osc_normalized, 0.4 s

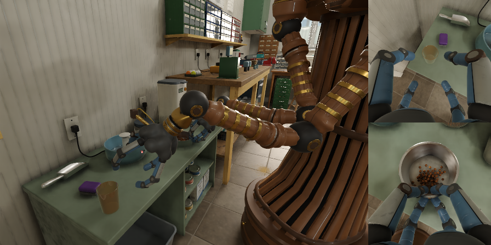R 512 -388 33, 57 -20 -80, -76 -48 -43, 16, tips 0 -18 178, 17 -1 177, -1 18 178, -18 1 178. L 866 65 183, 64 -22 -73, 25 -84 48, 103, tips 0 62 179, 61 0 179, 0 -61 179, -62 1 179. Camera 849 606 524, -25 -90 -35, -96 27 0

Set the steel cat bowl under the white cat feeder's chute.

[-0.003, 0.001, 0.160, 0.000, 0.000, 0.000, 1.00, 0.000, 0.009, -0.001, -0.013, 0.001, -0.006, 0.001, -0.011, -0.004, 0.018, -0.003, -0.004, 0.000, 0.000, 0.000, 0.000, 0.000, 0.000, -0.06, 0.000, 0.000, 0.000, 0.000, 0.000, 0.000, 0.000, 0.000, 0.000, 0.000, 0.000, 0.000]
